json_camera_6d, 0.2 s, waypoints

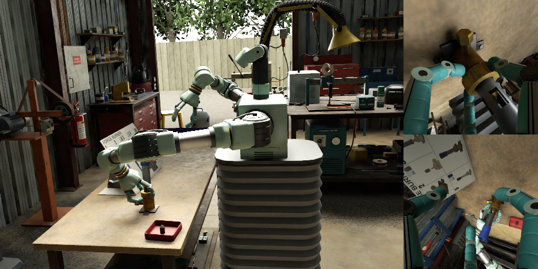R -109 -68 1797, -49 87 10, 52 38 -77, 80, tips 0 -48 147, 41 24 146, -42 24 146. L -239 256 1568, 47 69 55, -30 -47 83, 47, tips 0 37 146, 16 -9 141, -31 -22 146. Base. Camera 653, -5 -97 -22
{"right": {"position": [-0.109, -0.068, 1.797], "rotation": [0.703, 0.326, 0.632, 0.515, 0.378, -0.769], "gripper": 0.080, "thumb": [0.000, -0.048, 0.147], "index": [0.041, 0.024, 0.146], "middle": [-0.042, 0.024, 0.146]}, "left": {"position": [-0.239, 0.256, 1.568], "rotation": [-0.831, 0.556, 0.012, -0.300, -0.465, 0.833], "gripper": 0.047, "thumb": [0.000, 0.037, 0.146], "index": [0.016, -0.009, 0.141], "middle": [-0.031, -0.022, 0.146]}, "base": [0.000, 0.000, 0.000]}

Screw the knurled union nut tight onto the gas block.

{"right": {"position": [-0.110, -0.068, 1.797], "rotation": [0.703, 0.326, 0.632, 0.516, 0.378, -0.769], "gripper": 0.080, "thumb": [0.000, -0.048, 0.147], "index": [0.040, 0.023, 0.146], "middle": [-0.042, 0.024, 0.146]}, "left": {"position": [-0.240, 0.256, 1.568], "rotation": [-0.832, 0.555, 0.010, -0.300, -0.465, 0.833], "gripper": 0.043, "thumb": [0.000, 0.033, 0.145], "index": [0.021, -0.012, 0.143], "middle": [-0.028, -0.015, 0.144]}, "base": [0.000, -0.001, -0.001]}
